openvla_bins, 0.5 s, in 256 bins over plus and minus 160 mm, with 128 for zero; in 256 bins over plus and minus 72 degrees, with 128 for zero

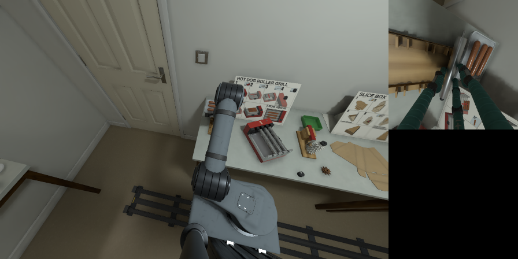R 187 -99 986, 11 2 99, -76 -65 10, 37. Base. Camera 1675, 0 -54 -84

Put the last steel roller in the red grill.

139 119 89 121 128 114 47 128 128 128
